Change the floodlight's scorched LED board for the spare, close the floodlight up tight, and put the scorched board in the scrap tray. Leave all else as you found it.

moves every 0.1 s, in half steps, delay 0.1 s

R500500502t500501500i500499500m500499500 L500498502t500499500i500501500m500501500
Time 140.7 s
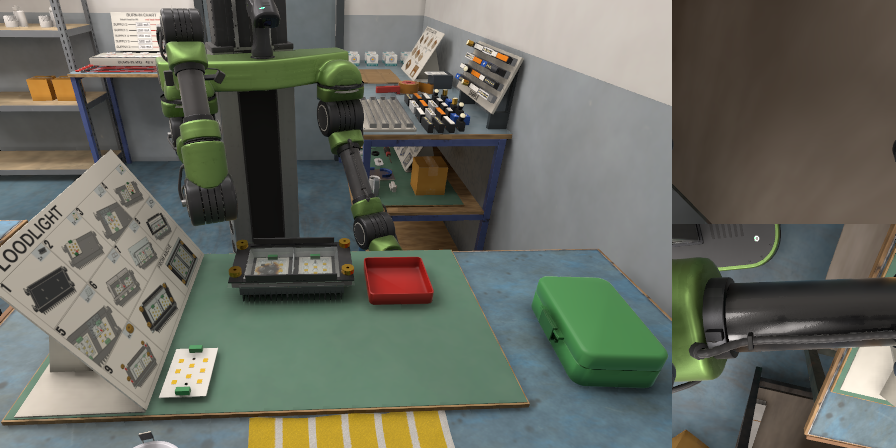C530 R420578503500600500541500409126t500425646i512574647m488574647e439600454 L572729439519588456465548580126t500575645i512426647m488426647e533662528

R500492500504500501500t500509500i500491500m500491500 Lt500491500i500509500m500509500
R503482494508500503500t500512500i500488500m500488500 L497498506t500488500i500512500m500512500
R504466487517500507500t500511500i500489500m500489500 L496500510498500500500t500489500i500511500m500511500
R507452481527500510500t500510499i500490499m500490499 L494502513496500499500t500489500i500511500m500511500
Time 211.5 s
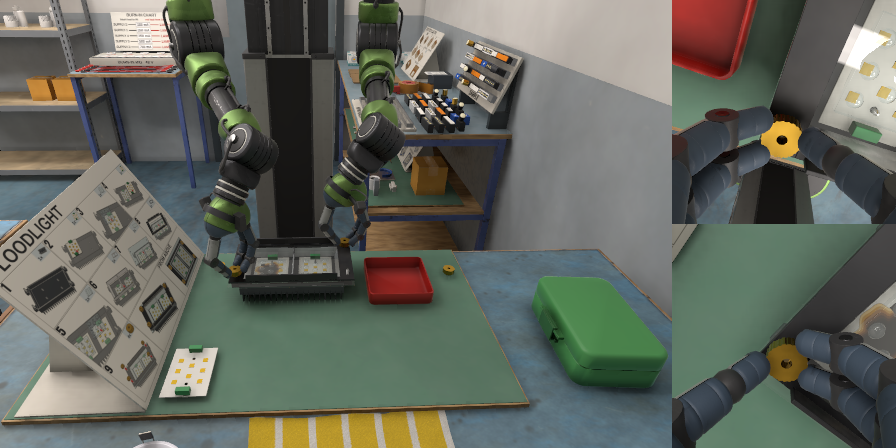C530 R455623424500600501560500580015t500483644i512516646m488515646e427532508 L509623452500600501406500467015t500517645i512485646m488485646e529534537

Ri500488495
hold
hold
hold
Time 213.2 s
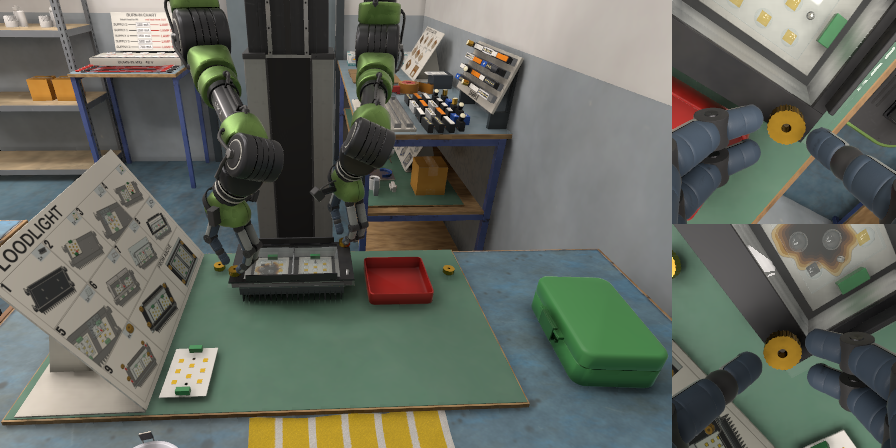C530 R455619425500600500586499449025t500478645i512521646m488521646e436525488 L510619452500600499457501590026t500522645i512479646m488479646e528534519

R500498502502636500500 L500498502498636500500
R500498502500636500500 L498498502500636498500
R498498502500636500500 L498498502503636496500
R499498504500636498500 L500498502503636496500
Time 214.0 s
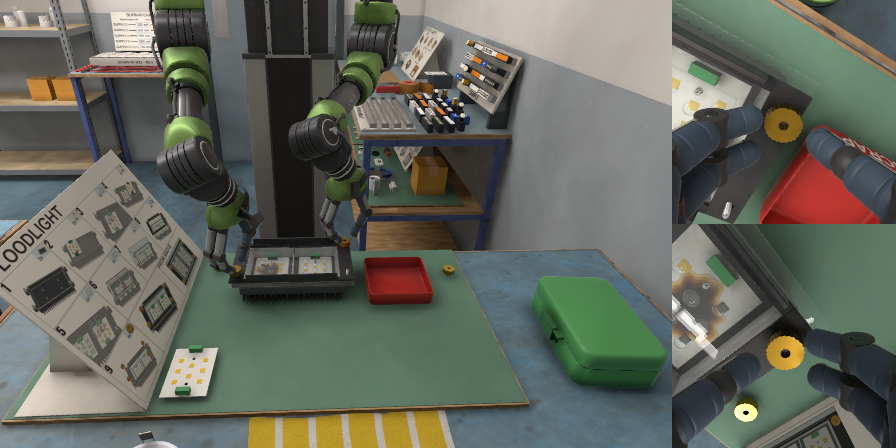C530 R455619425500600499442499419026t500477645i512521646m488521646e428526486 L510619452500600500594500535026t500522645i512479646m488479646e525534520

R502498502500636498500 L500500502498636500500
R502498502498636498500 L502500502498636500500
R500498502498636500500 L502500502498636500500
R500498502498636500500 L500498502500636500500
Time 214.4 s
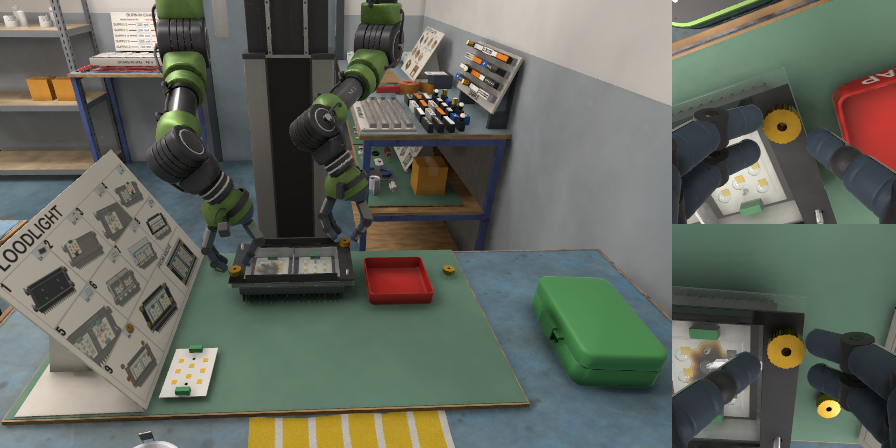C530 R455619425500600500401500489026t500477645i512521646m488521646e423531500 L510619452500600500589500454026t500522645i512479646m488479646e530534531

R500500500498634500500 L500498502500634500500
R500502500498620500500 L500500502498620502500
R500504500498606502500 L500504502498606502500
R500506500498590502500 L500506500498590502500
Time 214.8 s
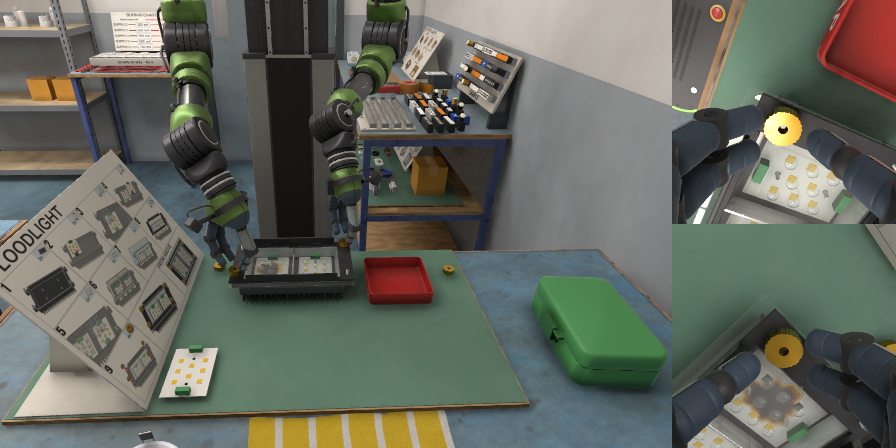C530 R455619425500600501422499562026t500477645i512521646m488521646e421533513 L510619452501600501530501405026t500522645i512479646m488479646e535533542

R502514500498560500500 L500514498498560502500
R502522500496530499500 L500522498
R502520502498510500500 L500520502
L500510502
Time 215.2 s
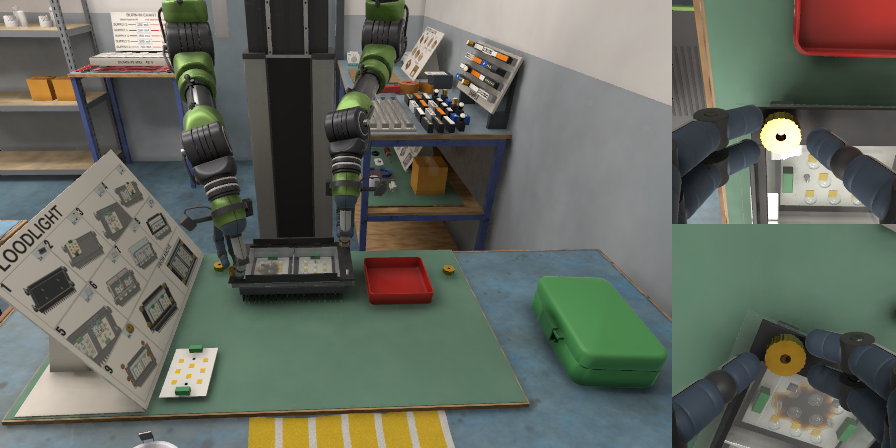C530 R455622425500600500447500585026t500477645i512521646m488521646e421534516 L510622452500600500497500400026t500522645i512479646m488479646e534532545

hold
hold
Rt500503500i500497500m500497500 Lt500497500i500503500m500504500
R500498502t500504500i500496500m500496500 Lt500496500i500504500m500505500
Rm500496500
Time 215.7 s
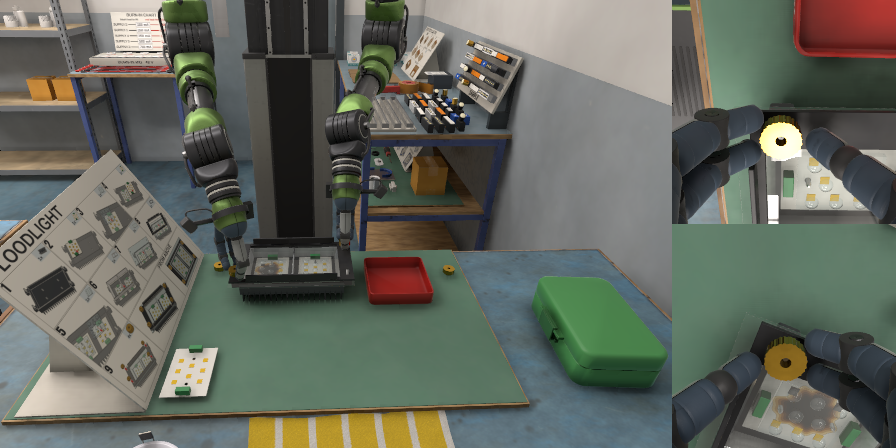C530 R455623425500600500447500585024t500479645i512520646m488520646e421534515 L510623452500600500497500400023t500521645i512480646m488480646e534532545

Rt500504500i500496500m500496500 Lt500496500i500504500m500504500
Rt500499500i500501500m500501500 Lt500499499i500501500m500502499
Rt500504498i500497499m500497499 Lt500495498i500503499m500505498
Rt500508497i500494498m500495498 Lt500492497i500505498m500508497
Rt500506498i500495499m500496499 Lt500490496i500506497m500508497
R500498502500494500500t500506499i500495499m500496499 L500498502500496500500i500507498m500509497
R497498504500470500500t500507498i500494498m500495499 L499498504500472500500t500490497
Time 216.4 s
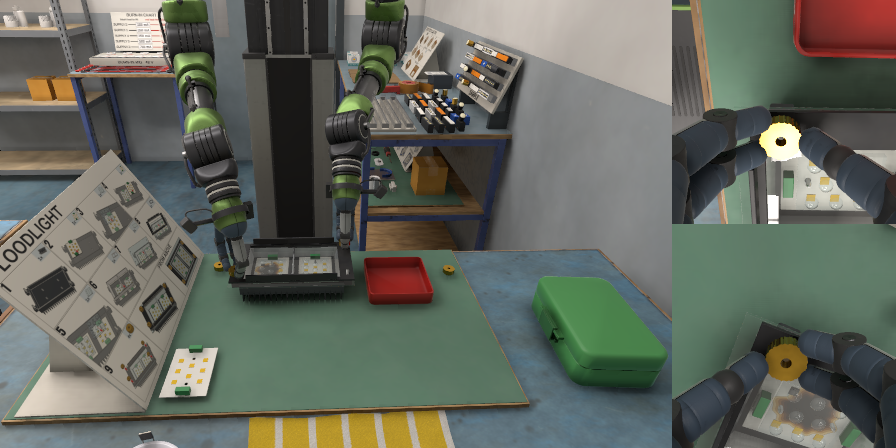C530 R455623425500600500447500585017t500482644i512517646m488515646e421534515 L510623452500600500497500400016t500517644i512484646m488483646e534532545

R497498504500442500500t500509497i500493497m500494498 L499498504500444500500m500510497
R498500502500420500500i500492497 L499498504500420500500i500507498
R498500502500400500500t500512495i500491497m500493497 L499498504500398500500t500487495i500508497m500510496
R498498502500380498500t500514495i500490497m500491497 L500498502500380498500t500485494i500508497m500511496
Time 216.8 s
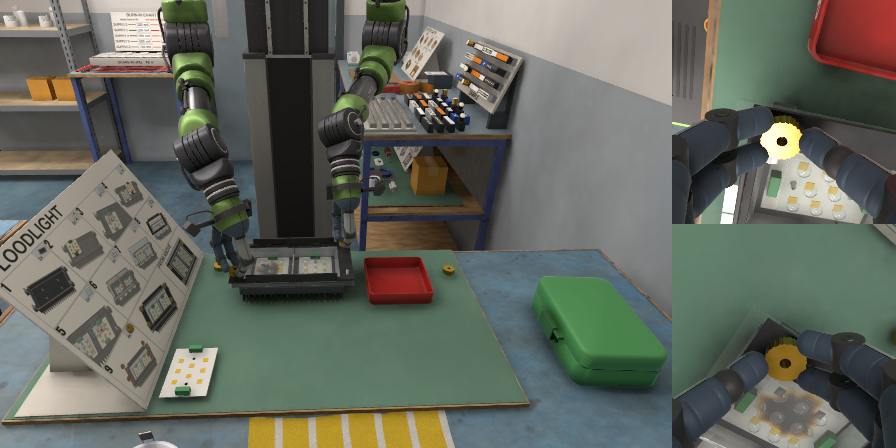C530 R455623425499600500426499567016t500482645i512516646m488515646e421533513 L510623452500600501524501403016t500518645i512485646m488484646e534533543

R498498502500366498500t500515494i500489496 L500500502498366498500
R498498502500360498500 L500498502500360498500
R498498502500358498500 L500498502500358498500
R498498502502358498500 L500498502502360498500
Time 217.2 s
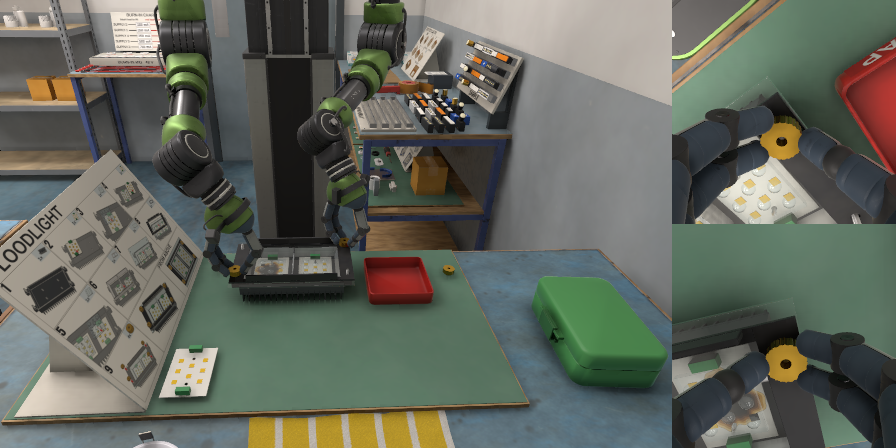C530 R455623425499600499400499498015t500483644i512516646m488514646e422532502 L510623452499600500584500446015t500517644i512485646m488484646e531534533

R498498502502358500500 L500498502502360498500
R498498502502358500500 L500498502502360498500
R498498502502358500500 L500498502502358500500
R498496502502358500500 L500498502502358500500
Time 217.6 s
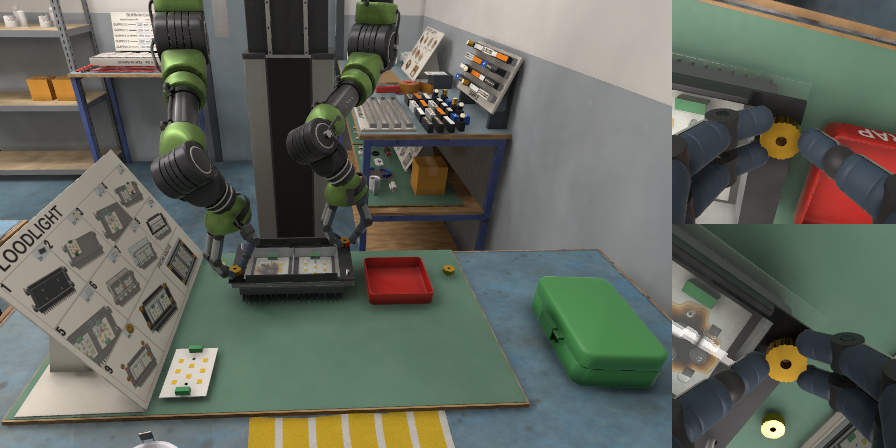C530 R455623425500600499436499423015t500483644i512516646m488514646e427526487 L510623453500600499596500528015t500517644i512485646m488484646e525534521

R498496502502358502500 L498498502502358500500
R498496502502358502500 L498498502502360500500
R498498502502358502500 L500498502502360502500
R500498502502358502500 L500498502500360502500
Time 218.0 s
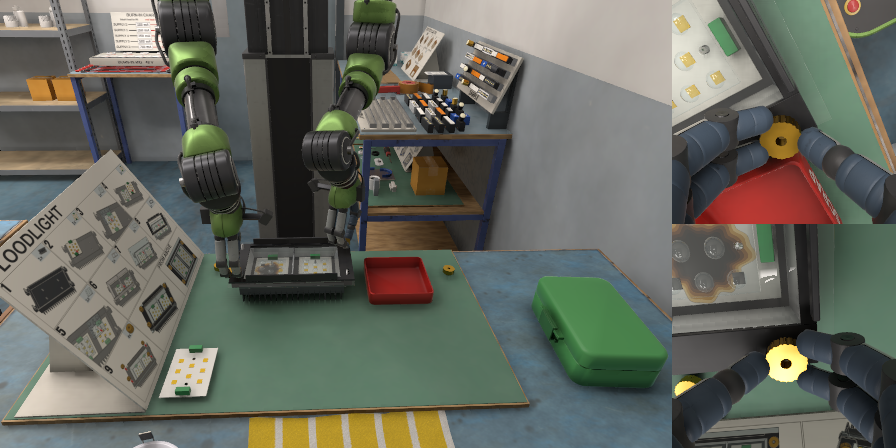C530 R455623425501600499516499401015t500483644i512516646m488514646e434521478 L510623453501600500541500591015t500517644i512485646m488484646e524533513

R500498502500358502500 L500498500500358502500
R500498502500360502500 L500498500500358502500
R500498502500360502500 L500498500500358502500
R500498502500360502500 L500498500500358502500
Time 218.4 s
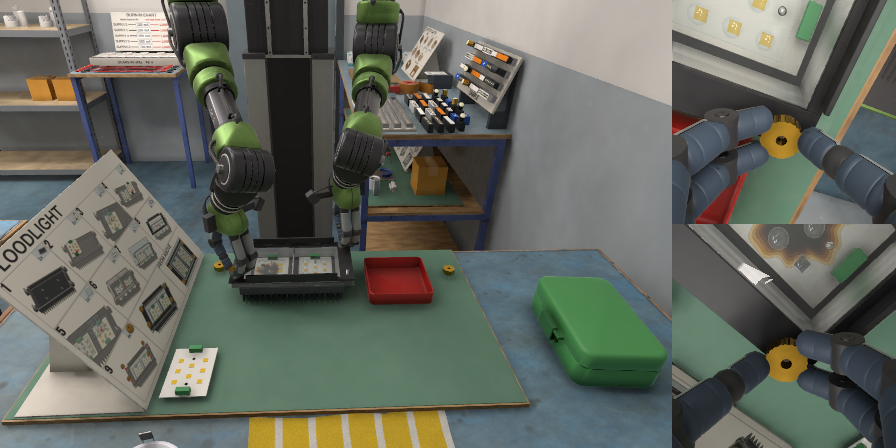C530 R455623425501600500585499448015t500483644i512516646m488514646e437523483 L509623453501600500459500591015t500517644i512485646m488484646e527533516

R500498502498358502500 L500498500500356502500
R500498502498358502500 L500498500498356502500
R500498502498358502500 L500498500498358502500
R500498502498362502500 L502498500498360502500
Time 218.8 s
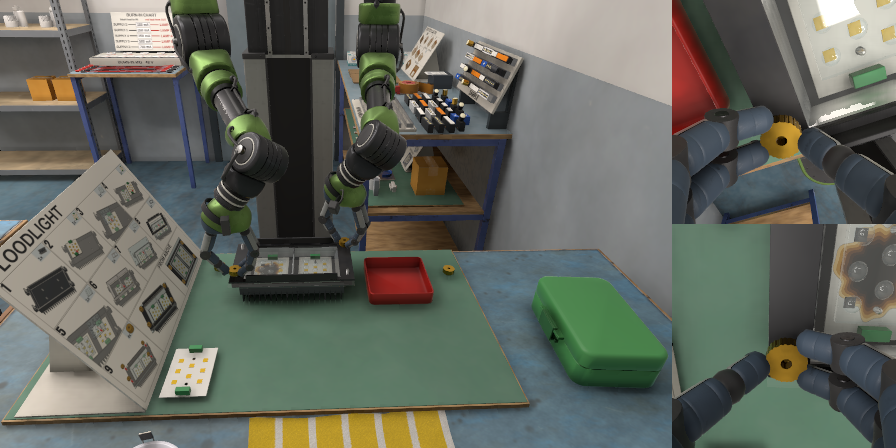C530 R455623425501600501596499529015t500483644i512516646m488514646e433529497 L509623453501600501404500529015t500517644i512485646m488484646e528534527

R497498504498396502500 L502498502498396502500
R497498504496442499500 L502498502498442502500
Rt500514495m500490496
hold
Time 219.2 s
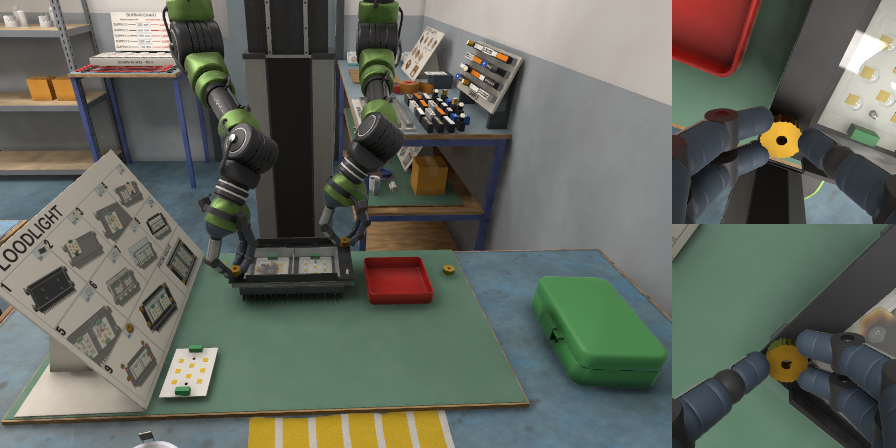C530 R455623425499600501558500582015t500483644i512516646m488515646e427532508 L509623452500600501406500465015t500517644i512485646m488485646e529534538

hold
R499494504t500511496i500491497m500491497 L502494502t500488495m500509496
R499490504500504500500t500505498i500496499m500496499 L502490502498502500500t500495498i500503499m500504499
R500484502500516500500t500499500i500501500m500501500 L502484500498514500500t500501500i500499500m500499500
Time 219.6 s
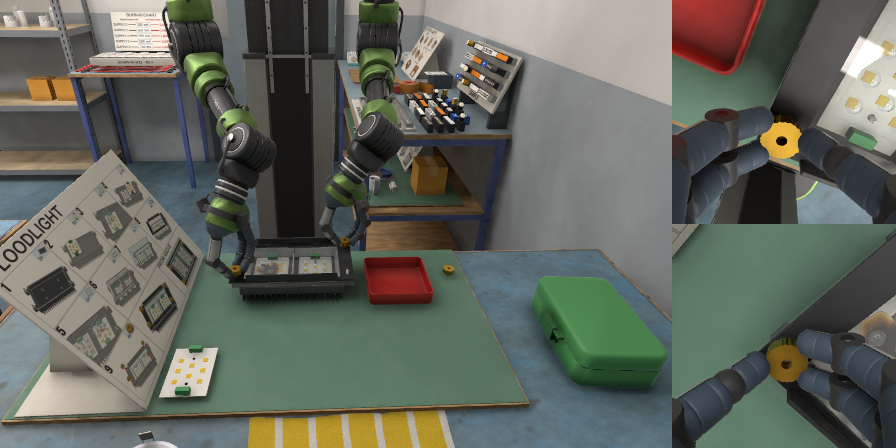C530 R455623425500600500556500583015t500483644i512516646m488515646e426533509 L509623452500600501407500463015t500517644i512485646m488484646e529533538

R500478502500536500500t500498500i500502500m500502500 L500478500498534500500t500501500i500498500m500498500
R500478502500572500500t500497500i500503500m500503500 L500478500498572500500t500502500i500497500m500497500
R499486504500606500500t500498500i500503500m500504500 L500486502498606500500i500496500m500496500
R500494502500626500500t500498500i500503500m500504500 L500494500500628500500t500503500i500496500m500496500
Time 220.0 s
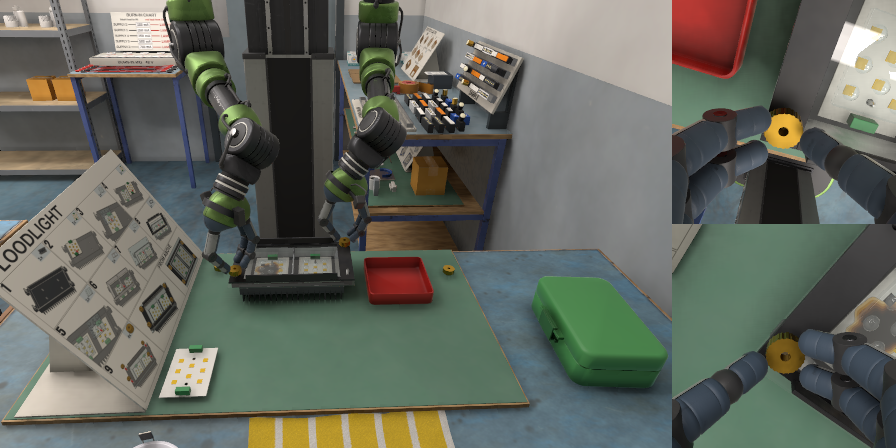C530 R455620425500600500571500570019t500481645i512518646m488517646e428532507 L509620453500600500402500481018t500519645i512483646m488483646e529534537

R500496500500634502500t500498500m500503500 L500498500502634500500t500502501i500497501
R498498500500636502500 L500498500502636500500t500502501i500498501
R498498502502638502500t500498501 L500498502502636500500
R497498504502638500500i500501500 L499496504500636500500i500499500
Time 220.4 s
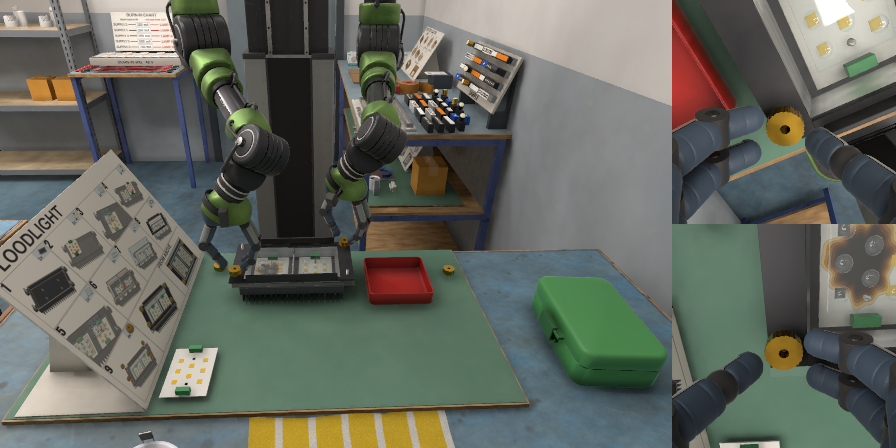C530 R455619425501600500600499499025t500479645i512520646m488521646e434528494 L510619452500600499418501557025t500522645i512479646m488479646e528534524

R499496506502636500500 L497496504500636500500
R499496504502636500500 L497498504498636500500
R499496504502636500500 L500498502498636500500
R498498502500636500500 L500498502500636498500
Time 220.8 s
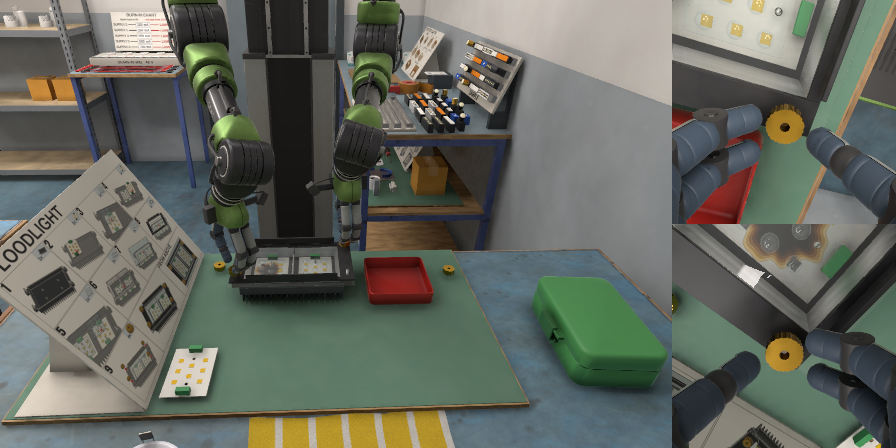C530 R455619425500600500567500425027t500477646i512521646m488521646e436523482 L510619452500600498487502599026t500522646i512479646m488479646e526533516

R497498504500636500500 L500498502503636496500
R499498504500636500500 L500498502503636496500
R500498502500636498500 L500498502503636496500
R500498502500636498500 L500498502502636498500
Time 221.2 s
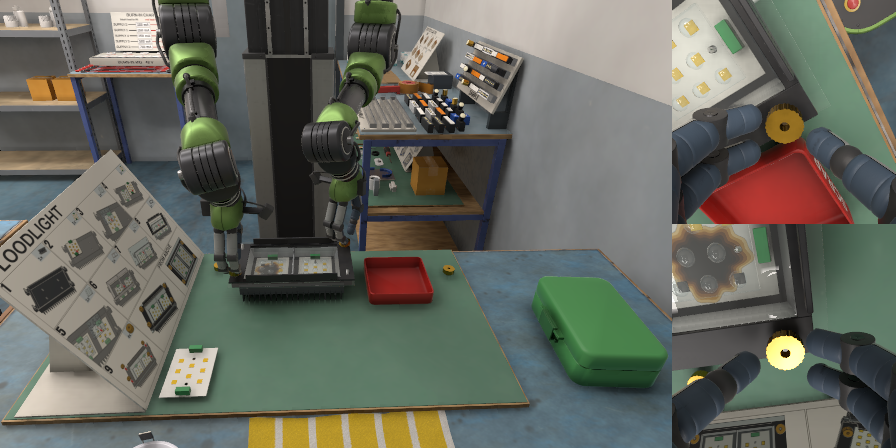C530 R455619425500600499490499401027t500477646i512521646m488521646e431523482 L510619452499600499564501577026t500522646i512479646m488479646e525533516

R500498502500636498500 L500500502500636498500
R502498502500636500500 L502500502500636500500
R502498502500636500500 L502498502498636500500
R502498502498638500500 L502498502498636500500
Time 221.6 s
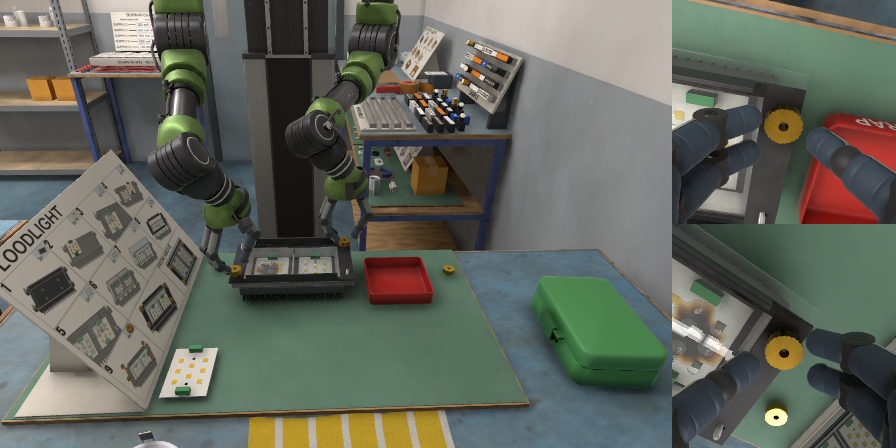C530 R455619425500600500420500440027t500477646i512521646m488521646e425528492 L510619452500600500600500504026t500522646i512479646m488479646e527534525

R502498502498638500500 L500498502498636500500
R500500502498636500500 L500500502498636500500
R500500502498632500500 L500500502498634500500
R500502502498620500500 L500502502498622502500
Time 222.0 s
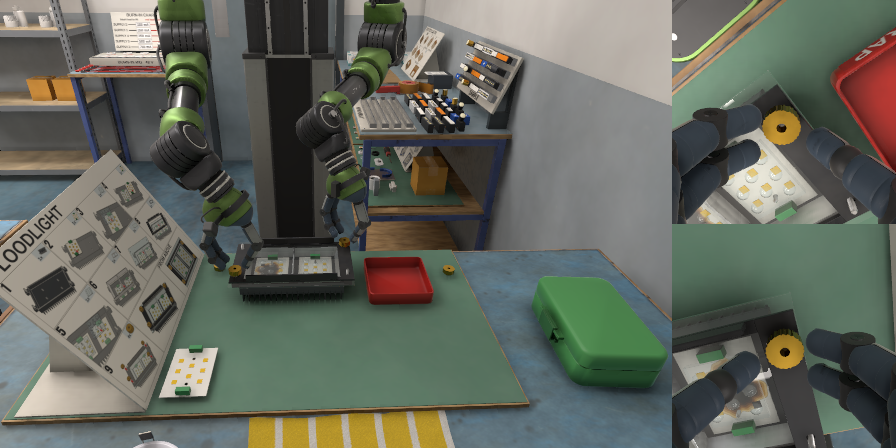C530 R455619425499600501402499520027t500477646i512521646m488521646e422533507 L510619452500600501570500429026t500522646i512479646m488479646e533533537

R500502500496606501500 L500502502500606502500
R500506500496590499500 L500504500498590502500
R502514500496560499500 L500514498498560502500
R502522500498530500500 L500522498
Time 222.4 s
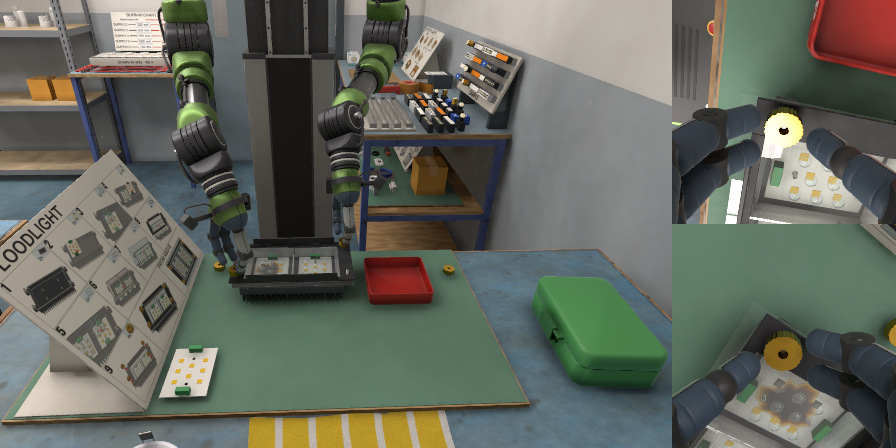C530 R455620425499600501436499577027t500477646i512521646m488521646e420534516 L510620452500600501510501400026t500522646i512479646m488479646e535532545

R502518502500510500500 L500520500
L500510502
R500502502
hold
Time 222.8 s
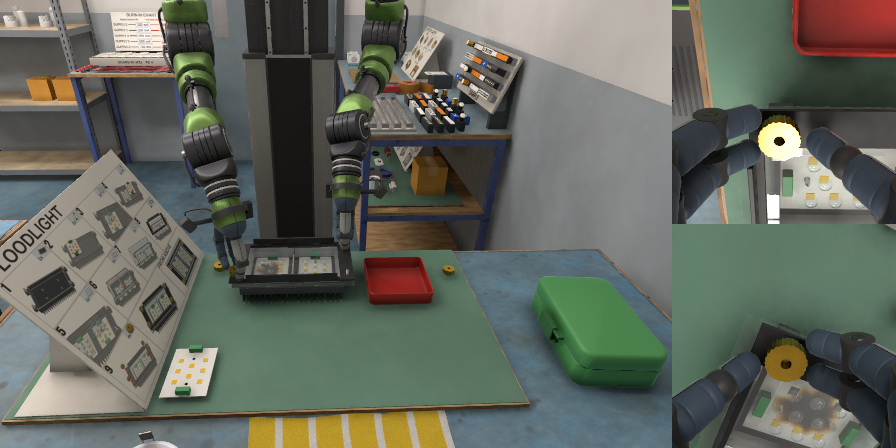C530 R455623425500600500447500585027t500477646i512521646m488521646e421534515 L510623452500600500497500400026t500522646i512479646m488479646e534532545

hold
Rt500505500i500497500m500496500 Lt500496500i500504500m500503500
Ri500496500 Lt500495500i500505500m500504500
Rt500505500m500496500 Lt500495500
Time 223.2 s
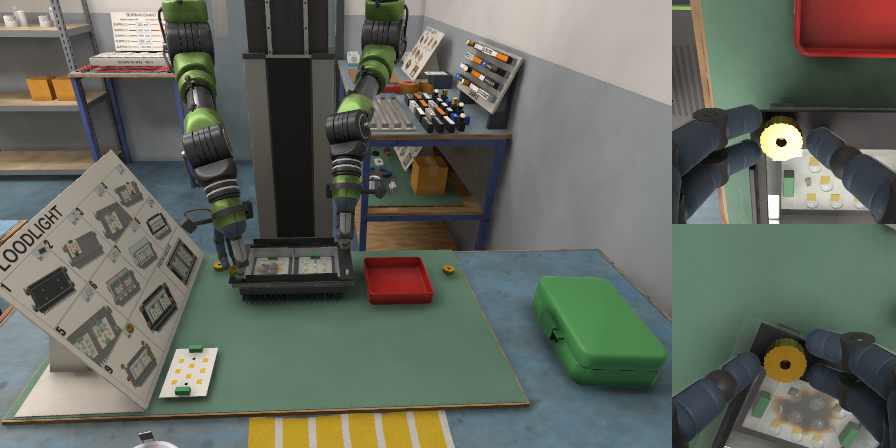C530 R455623425500600500447500585025t500478646i512521646m488520646e421534515 L510623452500600500497500400025t500522646i512479646m488479646e534532545

Rt500501500i500496500m500496500 Lt500499500i500505500m500504500
Rt500502499i500500501m500499500 Lt500497499i500502500m500502500
Rt500508497i500496499m500496499 Lt500491497i500505498m500506498
Rt500514495i500492497m500492497 Lt500486494i500508496m500509496
Rt500517493i500489495m500489495 Lt500486494i500509496m500510496
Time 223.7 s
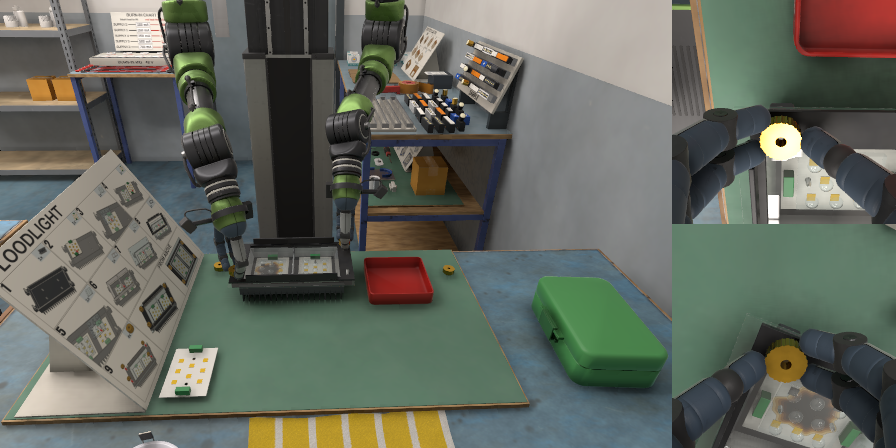C530 R455623425500600500447500585018t500481645i512518647m488517646e421534515 L510623452500600500497500400018t500518646i512484647m488482647e534532545

R499498504500496500500i500490496m500490496 L500498502500496500500t500486494i500509496m500511496
R499498504500470500500i500489496m500489496 L499498504500472500500i500510497
R497498506500442500500i500490497 L499498506500442498500t500486495
R497498506500420500500 L499498506500420498500t500485494m500512496
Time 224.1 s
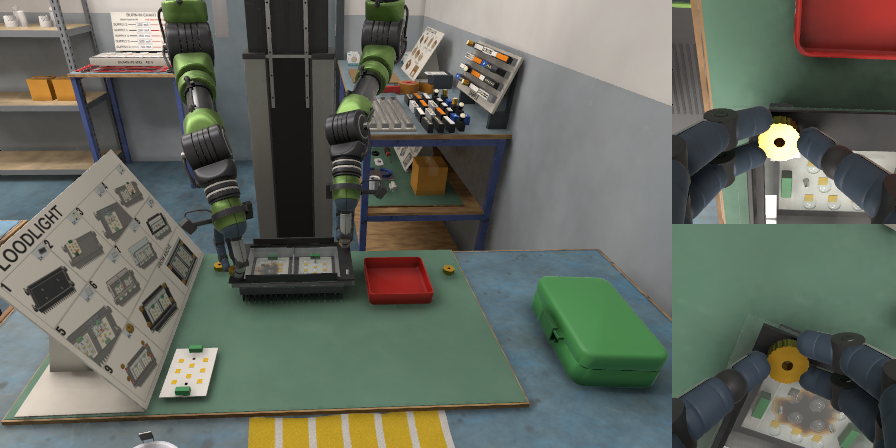C530 R455623424500600500443500582015t500483645i512516646m488515646e421534515 L510623452500600500501500400015t500516645i512485646m488483646e534532545

R497498506500398500500 L499498504498398498500
R497498506500380498500 L499498504498380500500m500511496
R499498504500366498500 L499498504498366500500
R499498504500360498500 L499498504500360498500
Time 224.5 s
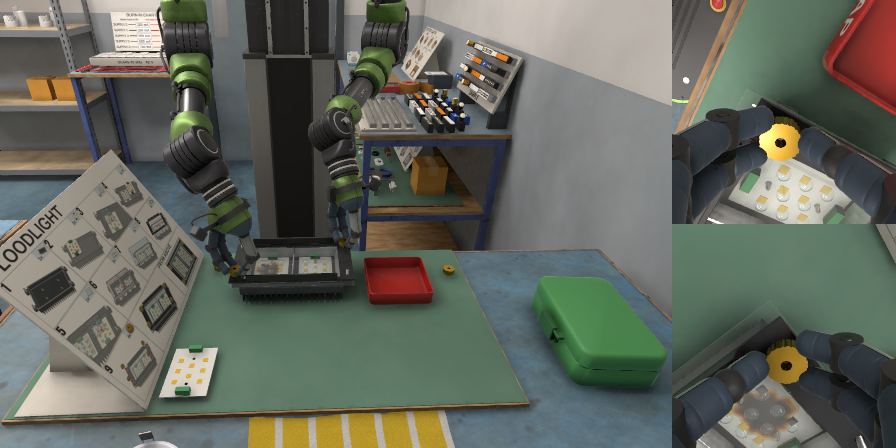C530 R455623425499600500408499539015t500483645i512515646m488515646e421533509 L510623452500600500555501416015t500517645i512486646m488484646e534533539

R497498504500358498500 L500498502500358498500
R497498504502358498500 L498498502500358498500
R497498504502358498500 L498498502500358498500
R497498504502358500500 L498498502502358498500
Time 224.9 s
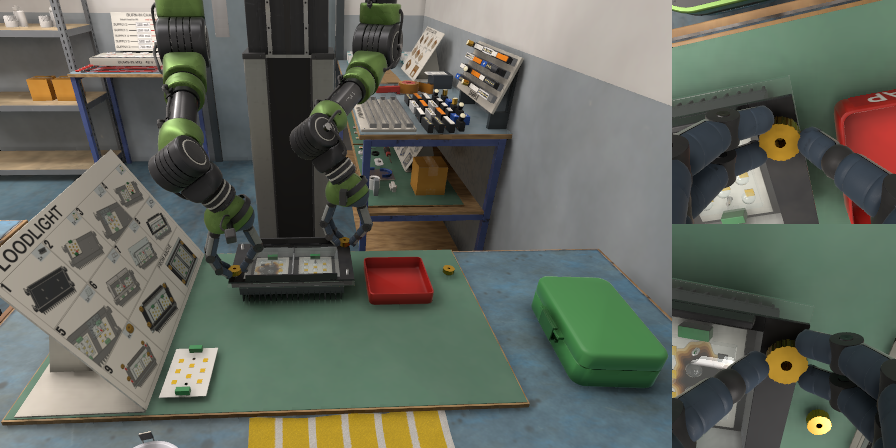C530 R455623425500600499410499457015t500483645i512515646m488515646e424529495 L510623453499600499599501486015t500517645i512485646m488484646e528534527

R497498504502358500500 L498498502502358500500
R496496501504358501500 L498496502502358500500
R496496501504358501500 L498496502502358500500
R498496502502358500500 L500498500502358500500
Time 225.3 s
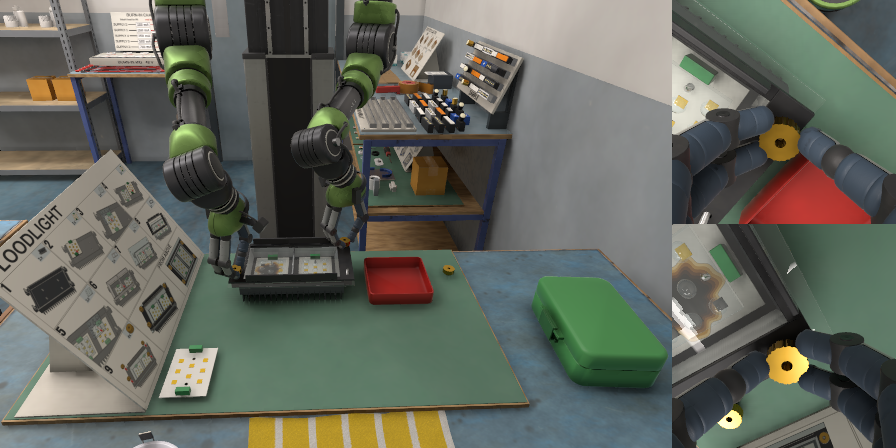C530 R455623425501600499473499404015t500483645i512516646m488515646e430523481 L510623453500600499576501565015t500517645i512485646m488484646e524533516

R498496502500358502500 L500498500502358500500
R498498502500358502500 L500498500502358500500
R498498502500358502500 L500498500500358500500
R498498500498360500500 L500498500496358499500
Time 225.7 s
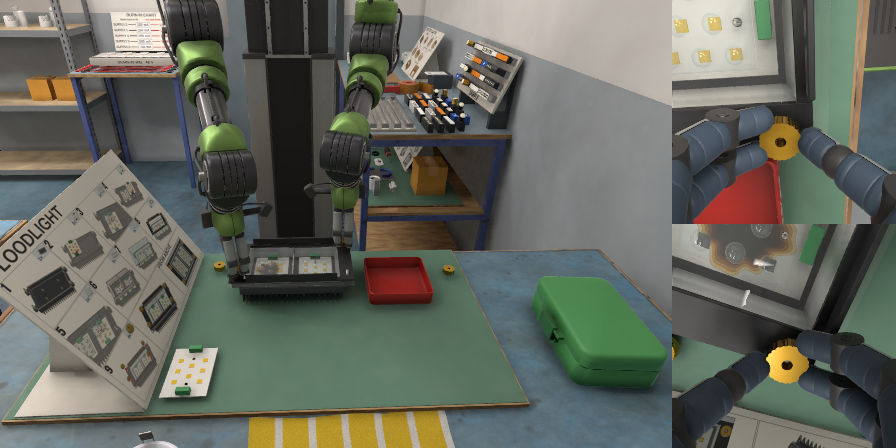C530 R455623425501600499556499417015t500483645i512516646m488515646e436521479 L509623453500600500500500600015t500517645i512485646m488484646e525533513

R498498500498360498500 L500498500496358499500
R498498500499360496500 L500498500494358497500
R500498502499360496500 L500498500496358497500
R500498502501360494500 L500498500497358495500
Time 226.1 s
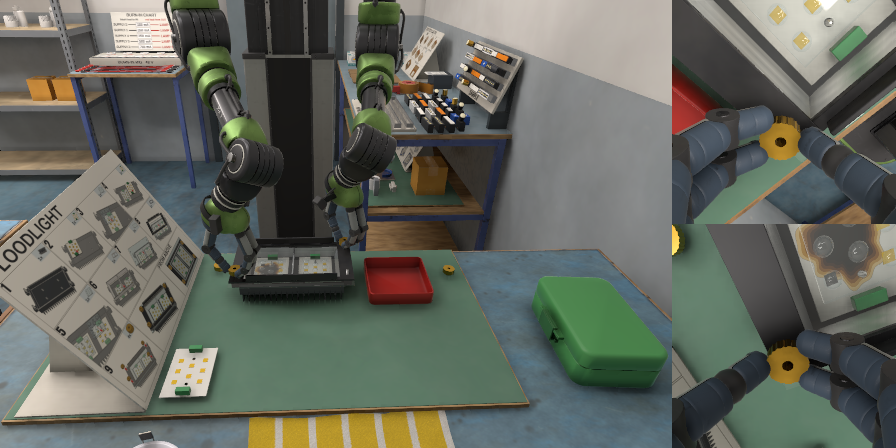C530 R455623425503600500599497488015t500484644i512516646m488515646e435527491 L509623453503600499425503566015t500517645i512485646m488484646e528534521

R500498502501360494500 L500498500497358495500
R500498500503362496500 L500498500497360495500
R500494502500398498500 L500494500498396498500
R500492502498444498500 L502490502498442500500
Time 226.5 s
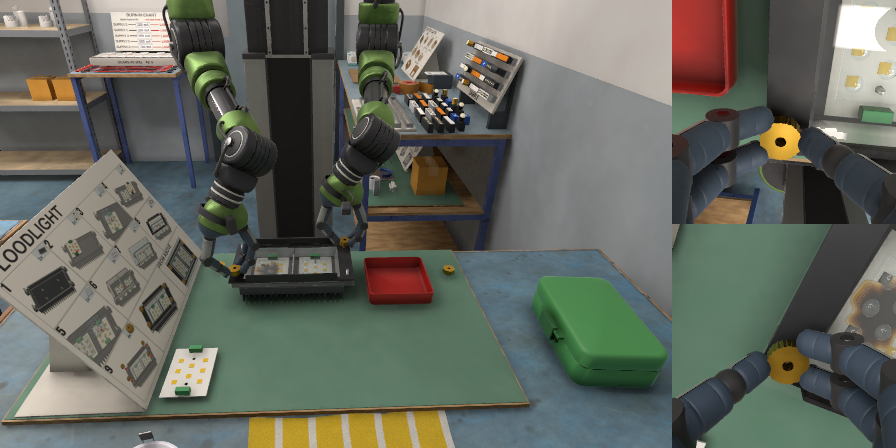C530 R455623425504600505574493567015t500484644i512516646m488515646e428531504 L509623452507600502401507487015t500517645i512485646m488484646e529534534

R502492502
hold
hold
Rt500514495m500488495
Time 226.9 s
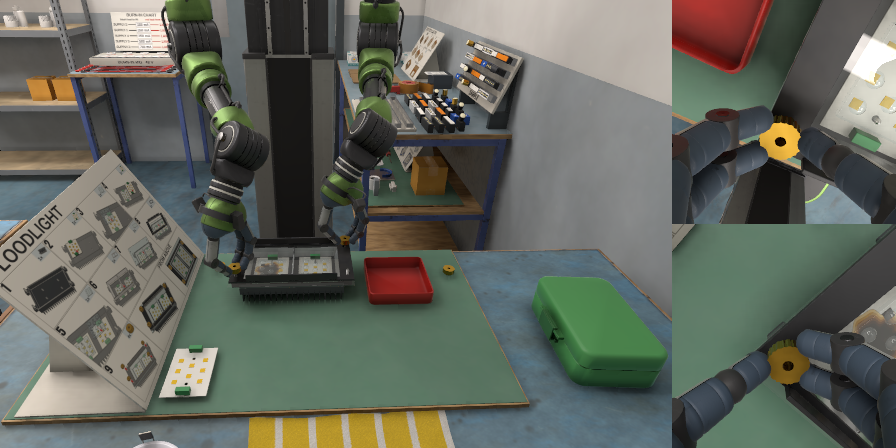C530 R455622424504600506555493583015t500484644i512516646m488516646e426532507 L509622452506600503407507463015t500517645i512485646m488484646e529534538

R499498504
L502496502
R499486504 L502482502
R500470502500502500500 L502466502
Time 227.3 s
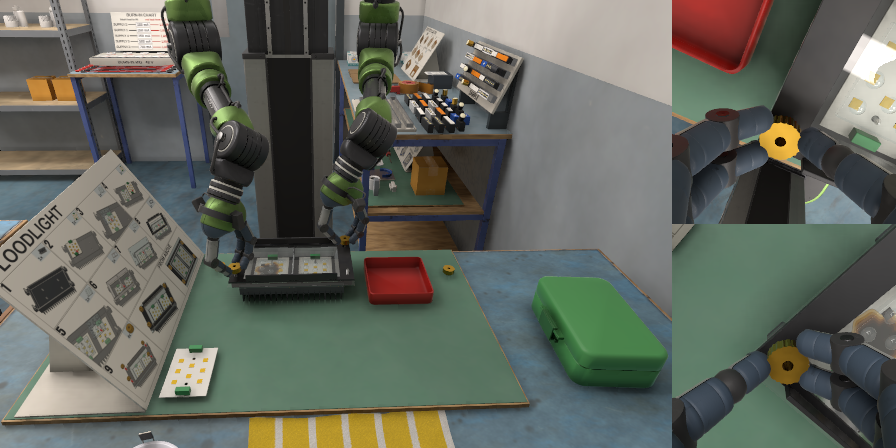C530 R455622425504600506556493583015t500484645i512516646m488515646e426532508 L509622452506600503407507463015t500517645i512485646m488484646e529533538

R498464502500518500500 L503460505500516500500
R498466500500540500500 L505466505500536500500i500511496
R494480497502574500500 L511480508500568500500
R493490493502604500500 L517490507500596500500
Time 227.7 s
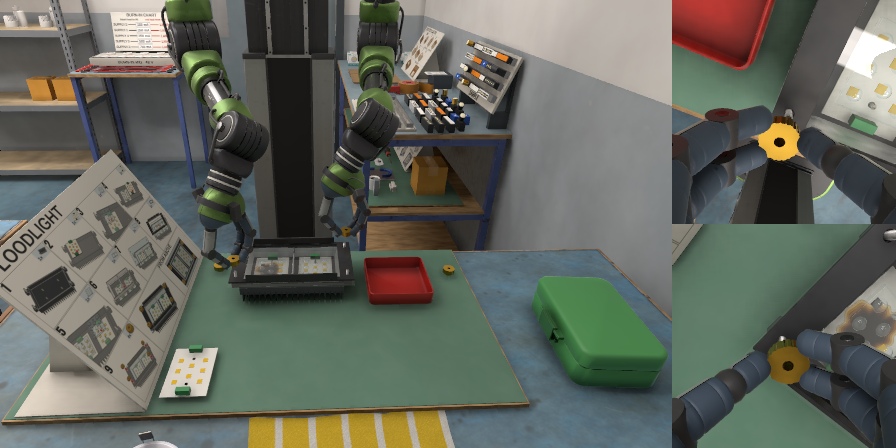C530 R454617425505600505564493577015t500484645i512516646m488516646e426533508 L510616453506600502405507471015t500516645i512485646m488484646e529533539

R489496490500624502500 L521498510500616500500
R489498492500630502500 L523498508500624500500
R489496494500632502500 L520498511500626500500
R489496494502634500500 L520498511500626500500
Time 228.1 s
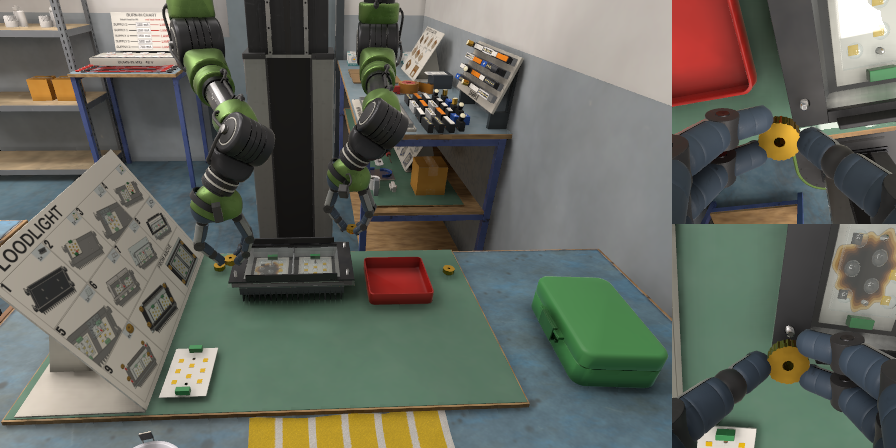C530 R453616423507600501598493519015t500484645i512516646m488516646e430530499 L513615454506600497406507533015t500516645i512485646m488484646e529534533

R489496494502634500500 L522498514498626498500
R487498494502634500500 L522498514496626497500
R487498494500634502500 L522500512494628497500
R487498492500634502500 L520504511493628495500
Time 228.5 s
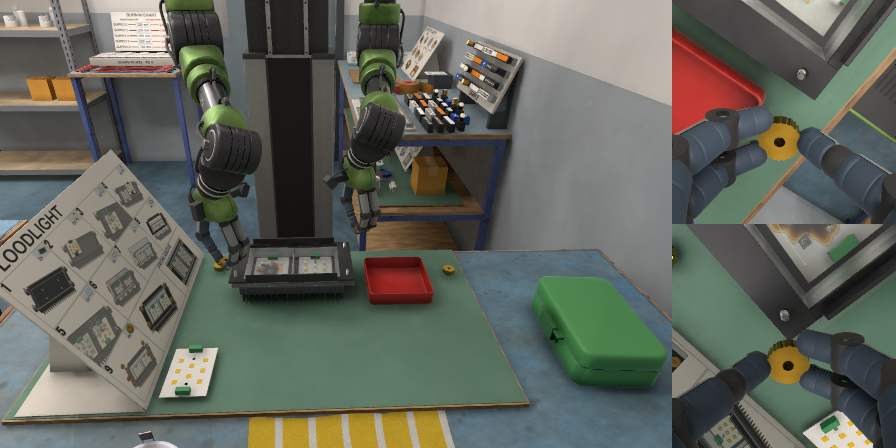C530 R451616422506600496581492442015t500484645i512516646m488516646e432526488 L517615456503600491456509589015t500516645i512485646m488484646e528534528

R489498494500634500500 L520512511497630495500
R489498494500634500500 L522520512503628494500
R489498494500634498500 L523532510507628495500
R489498492500634498500 L521542510509628495500
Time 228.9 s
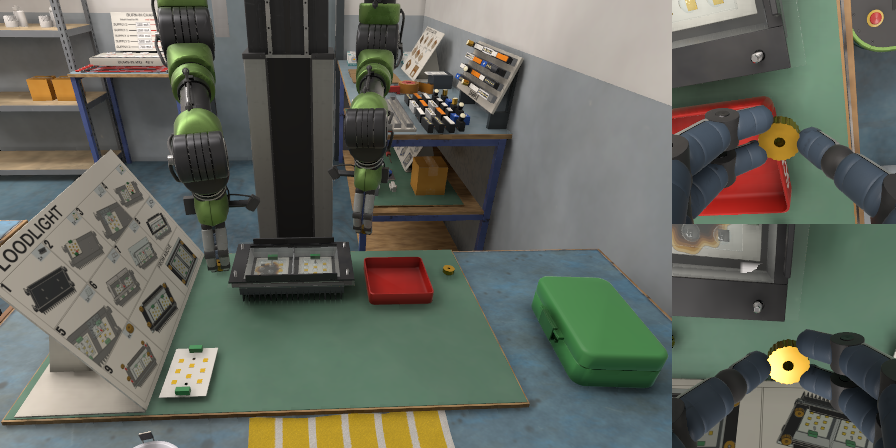C530 R450616420501600492513492401015t500484645i512516646m488516646e429524483 L521617457497599489532511594015t500516645i512485646m488484646e529534529

R489498494500634498500 L523550510507626495500
R489498494500634500500 L522554512503624496500
R491498494500634500500 L520554511500608498500
R491498494500634500500 L514554511500588500500
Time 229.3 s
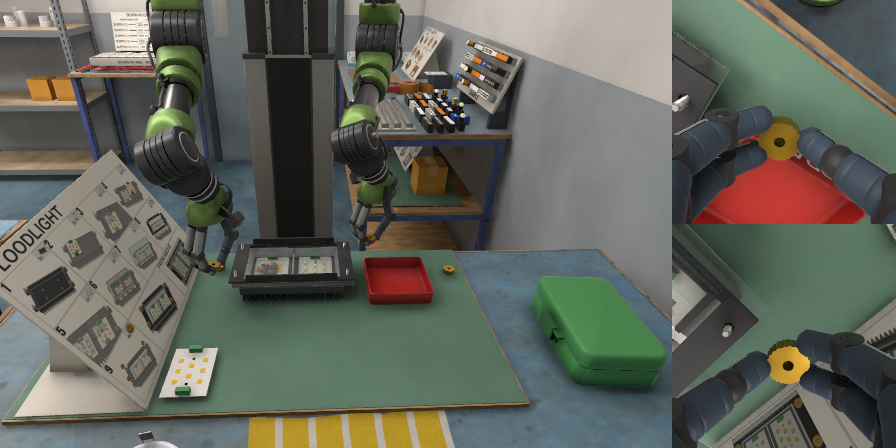C530 R448616418495600494437492423015t500484645i512516646m488516646e425527487 L525626458494600497589507546015t500516645i512485646m488484646e529534530

R491498494500634498500 L509550508498556500500
R489498494500634498500 L504544503498528500500
R489504494500632500500 L502530502
R489510494498628500500 L500514500
